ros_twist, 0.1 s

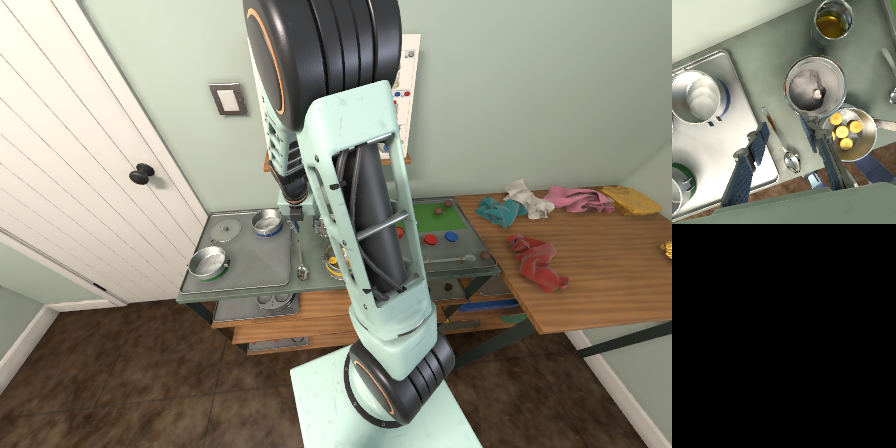R 492 33 122, 19 -11 -98, -36 -93 3, 55. Base. Head -20 48. Camera -6 108 688, 63 -23 -74, -34 -94 0

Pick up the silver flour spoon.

twist: {linear: {x: -0.015, y: 0.092, z: -0.085}, angular: {x: 0.25, y: 0.55, z: 0.39}}
gripper: {position: 0.040}
cmd_vel: {linear: {x: 0.000, y: 0.000}, angular: {z: 0.00}}
head: {pan: 0.00, tilt: 0.00}
